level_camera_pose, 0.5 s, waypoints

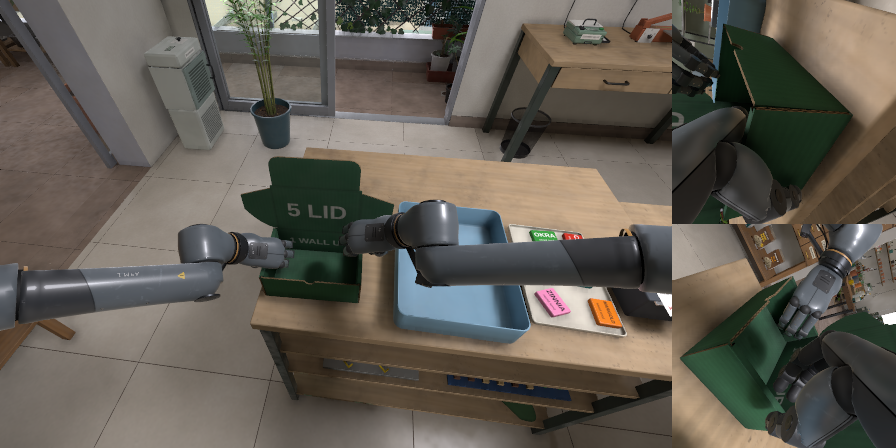R 63 557 412, 5 89 45, -100 1 10, 21, tips 17 30 123, 25 68 124, 6 68 124, -14 68 121. L -153 627 441, -4 81 59, -100 -8 3, 13, tips 17 -33 123, 25 -62 124, 6 -63 124, -14 -63 121. Base. Head 0 49. Camera 1437, 0 75 66, 100 0 0
R516639353505589545400501510021t500500500i500500500m500500500r500500500 L462657360496581559400492503013t500500500i500500500m500500500r500500500 B500500500 E500500

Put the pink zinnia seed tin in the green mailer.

R535632344500597525401497512057t500479501i501519501m500517501r499515500 L462657360496580559400492503016t499502500i500499500m500499500r500499500
